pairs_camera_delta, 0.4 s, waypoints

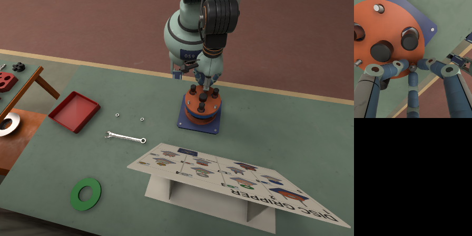R 108 -127 625, 2 48 88, 13 -87 47, 17, tips 0 -17 147, 15 8 146, -14 8 146. Base. Camera 614, -2 -48 -88

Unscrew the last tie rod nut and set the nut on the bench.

position x=+0 y=-1 z=+0 rotation rx=+0.6 ry=+13.1 rz=+24.1 grip=+1 thumb thumb_x=+0 thumb_y=+0 thumb_z=+0 index index_x=+0 index_y=+0 index_z=+0 middle middle_x=-1 middle_y=+0 middle_z=+0 | base forward=+0 left=+0 turn_left=+0.0
